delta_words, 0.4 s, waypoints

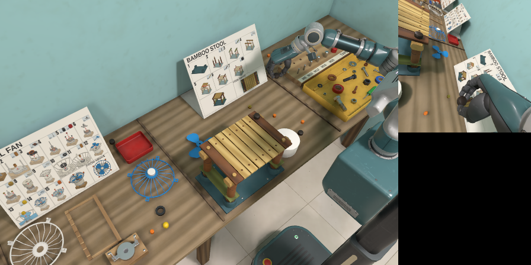R 334 947 1034, 0 100 1, -100 0 1, 17, tips 15 30 124, 24 63 125, 6 62 125, -10 42 56, -22 41 51. Base. Camera 1181, 0 80 61, 100 0 0

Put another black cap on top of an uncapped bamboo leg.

R left 7 up 46 near 151 ccw 7 close 15t501511497i499495499m500494498r500500501l500500500 B500500500
